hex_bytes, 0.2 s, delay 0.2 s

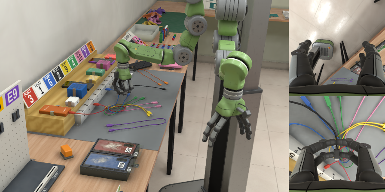R -93 823 1878, 0 100 2, 67 1 -74, 0, tips 18 -8 131, 18 5 131, -18 13 129, -18 -14 130. L 294 638 1112, 0 100 0, -93 0 -38, 126, tips 18 74 147, 18 -74 147, -18 -74 147, -18 74 147. Base. Camera 893, 1 41 91, 100 -3 0

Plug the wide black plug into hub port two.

6B19458427FD7F2B1BFFF800800800800800800800800800800800800800800800800800800000800800800800800800800800800800800800800800800
